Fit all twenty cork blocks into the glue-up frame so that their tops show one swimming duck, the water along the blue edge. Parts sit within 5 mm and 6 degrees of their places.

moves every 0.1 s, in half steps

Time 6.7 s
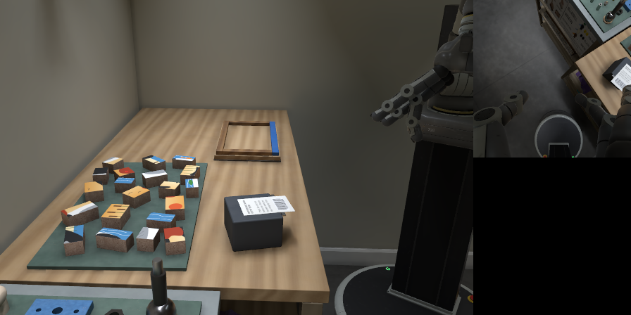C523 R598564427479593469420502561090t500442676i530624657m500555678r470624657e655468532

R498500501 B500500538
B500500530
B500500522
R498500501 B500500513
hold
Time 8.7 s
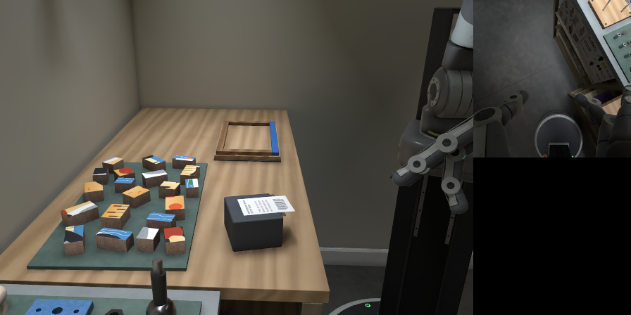C523 R583564364482593467414502551090t500442676i530624657m500555678r470624657e630468475

B501500491
B501500482
B502500472
R496500502 B503500464
B504500456
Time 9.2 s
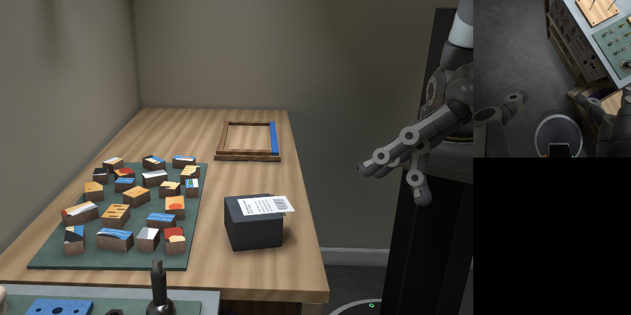C523 R571564369479592468419502558090t500442676i530624657m500555678r470624657e626468475

B504500449
R498500501 B505500443
B505500437
B506500431
R498500501 B506499426
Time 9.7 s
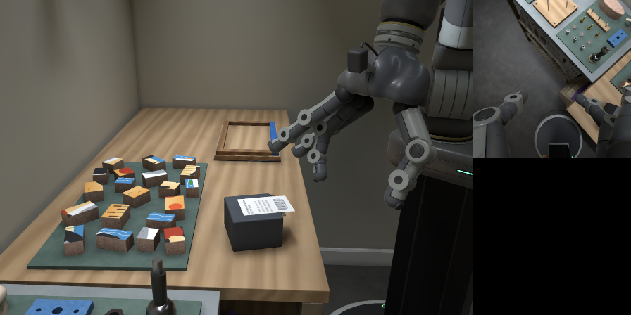C523 R538564387473592473434502575090t500442676i530624657m500555678r470624657e616468477

B507499423
B507499421
B507499420
B507499419
B507499420
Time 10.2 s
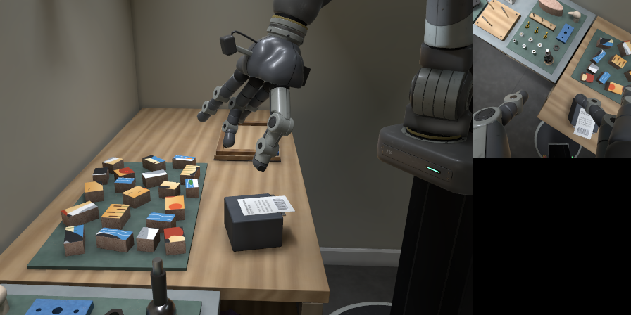C523 R502564421466593483459502591090t500442676i530624657m500555678r470624657e603468484

B507499421
B507499423
B506499426
B506499431
B506499437
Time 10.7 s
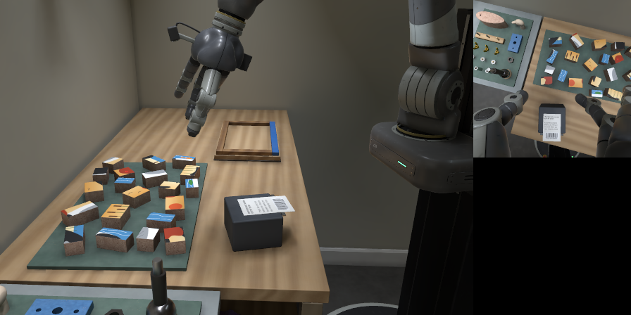C523 R479564461463593493487502599090t500442676i530624657m500555678r470624657e594468493

B505499442
B504499448
B503500455
R502500498 B503500463
B503500471
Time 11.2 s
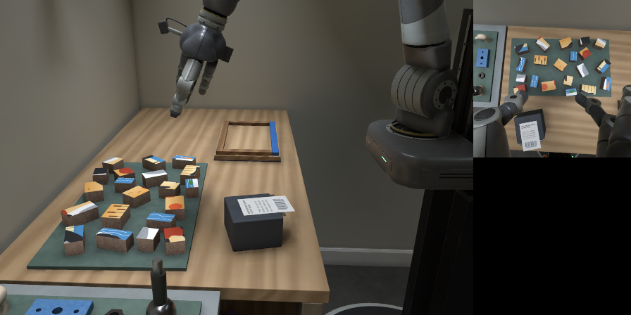C523 R471564489462593500505502600090t500442676i530624657m500555678r470624657e590468500

R500500498 B502500479
B501500488
R500498496
hold
hold
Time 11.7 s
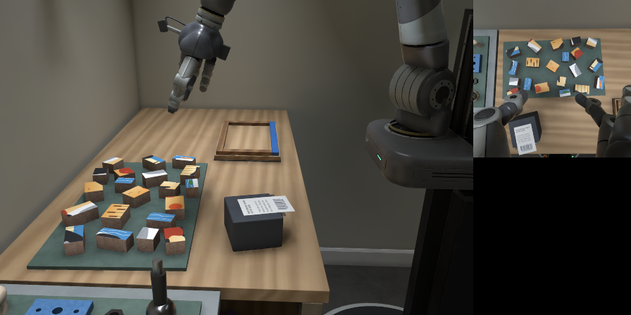C523 R469564497462592502510502599090t500442676i530624657m500555678r470624657e589468502

hold
R496518506500502496500t500502500m500497500
R490540510500504490500t500510500m500489500
R481568515501506484500t500511500m500488500
R477586521501508480500t500511500m500488500
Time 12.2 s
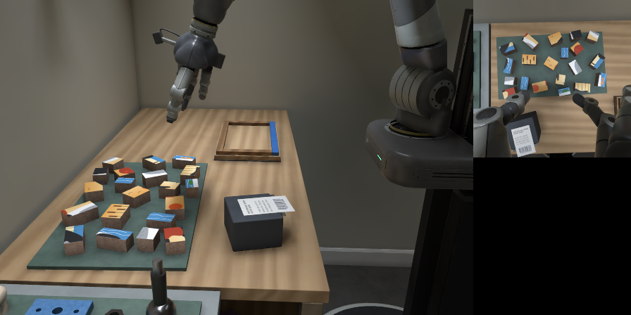C523 R467572498469595503513501599076t500448676i530624657m500547678r470624657e581470499

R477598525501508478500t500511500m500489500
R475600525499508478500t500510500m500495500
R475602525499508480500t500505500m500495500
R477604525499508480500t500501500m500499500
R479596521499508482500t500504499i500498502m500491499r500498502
